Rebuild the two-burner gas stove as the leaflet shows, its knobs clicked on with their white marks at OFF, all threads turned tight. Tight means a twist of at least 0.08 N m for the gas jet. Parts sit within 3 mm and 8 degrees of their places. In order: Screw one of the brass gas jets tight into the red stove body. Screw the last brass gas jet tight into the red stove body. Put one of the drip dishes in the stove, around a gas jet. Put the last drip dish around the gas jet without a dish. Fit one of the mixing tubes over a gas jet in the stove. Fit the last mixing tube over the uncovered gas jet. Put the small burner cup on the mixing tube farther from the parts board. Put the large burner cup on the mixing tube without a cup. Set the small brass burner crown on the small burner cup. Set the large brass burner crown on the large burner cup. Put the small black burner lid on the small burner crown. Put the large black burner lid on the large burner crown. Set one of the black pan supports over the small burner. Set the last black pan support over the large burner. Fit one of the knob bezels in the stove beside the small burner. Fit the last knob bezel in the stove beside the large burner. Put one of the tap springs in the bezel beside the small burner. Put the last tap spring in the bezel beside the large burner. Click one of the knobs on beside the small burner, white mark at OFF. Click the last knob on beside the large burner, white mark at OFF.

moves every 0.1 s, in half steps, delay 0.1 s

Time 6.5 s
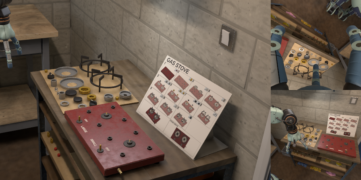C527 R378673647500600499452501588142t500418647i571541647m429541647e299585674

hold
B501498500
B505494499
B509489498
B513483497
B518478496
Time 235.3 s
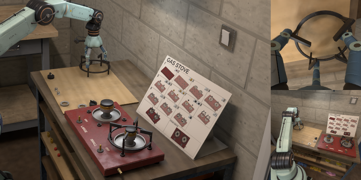C527 R460725770501600500536500593111t500433649i552532649m448532649e404641706

R500440494500500500500
R502420487
R504416478
R507426465
R509436450
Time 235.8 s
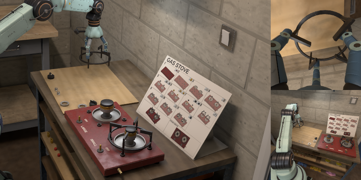C527 R460707766501600500536500593111t500432649i553532649m449532649e402632701

R512440434
R513450420500498500500
R515462410
R518472399
R520482398
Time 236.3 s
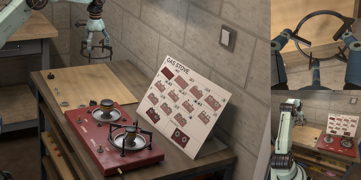C527 R464694745501600500535500594111t500432649i553532650m449532649e399615686

R520488392500498500500
R519494391
R519496391
R520496392
R520496392497498500500
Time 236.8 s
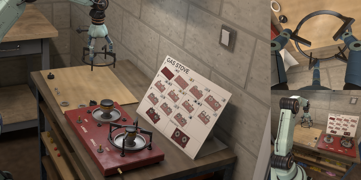C527 R469693715501600500534499594111t500432649i553532650m449532649e397605671

R519498394
R517498392500498500500
R519496391
R520496392
R520498392
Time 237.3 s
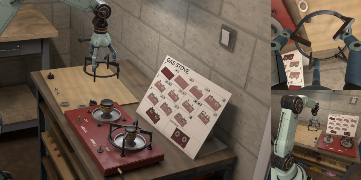C527 R474692685501600500533499595111t500432649i553532650m449532649e396601659

R519498394499498498500
R519498394
R519498394
R519498394
R518504402500498500500
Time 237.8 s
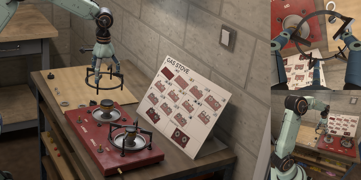C527 R480692655501600500531500595111t500432649i553532650m449532649e397601650

R516514415
R513532430
R509550447
R505560466
R501558483
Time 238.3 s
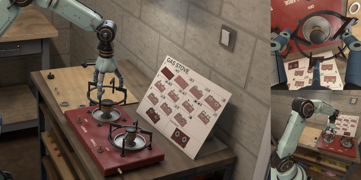C527 R483701636501600500531500595111t500432649i553532650m449532649e404605644

R500544494
R499530498
R500514500
hold
hold
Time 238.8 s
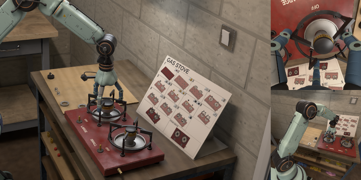C527 R483711634501600500530500595111t500432649i553532650m449532649e406607643

R500506500
R500514500
R500516500
R498510501502502499500
R500506500
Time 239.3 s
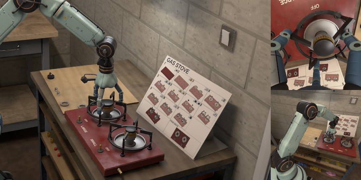C527 R483714634501600500531500595111t500432649i553532650m449532649e408608643

hold
hold
hold
Rt500502502i503502501m496502501
Rt500508504i502501502m497502501
Rt500512505i501500502m497501501
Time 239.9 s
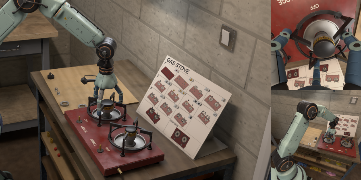C527 R483714634502600500531499595115t500431650i554534650m447535650e408608643

Rt500511504i503500501m495501501
R500502503t500504502i507500500m494500500
Rt500495499i511500498m492500499
hold
Rt500492497i507505498m494505499
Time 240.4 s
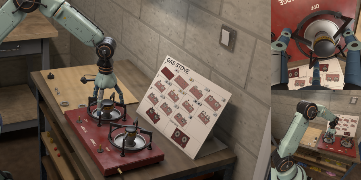C527 R483714634502600500531499595129t500428651i564535650m438536650e407608643

R500504500t500489495i503505499m495505499
Rt500492496m496504499
Rt500498498i501501498m497501498
Rm498500498
R500496500t500506500i499498498m501497498
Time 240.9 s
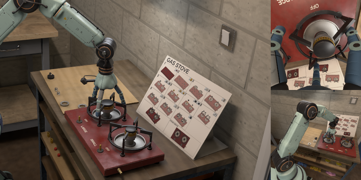C527 R483715634502600500531499595142t500420647i567540648m433541648e408608643

R500480500t500512500i493495499m507494499
R498464501t500511499i492494499m508494499
R489458512t500509499i491495499m509494499
R483458526500502500500t500505500i491495500m509494500
R475468538498504501500t500505500i490494500m510494500
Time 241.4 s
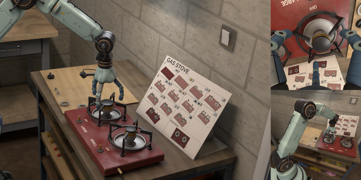C527 R481706637502600500532499595113t500435647i556532647m444532646e403604644

R470478545500508503500t500505500i490494500m511494500
R467488544501512502500t500507500i490494500m510494500
R469492543500512500500t500508500i490494500m511494500
R469496543500514500500t500508500i490494500m511494500
R468498546501516502500t500508500i490494500m510494500
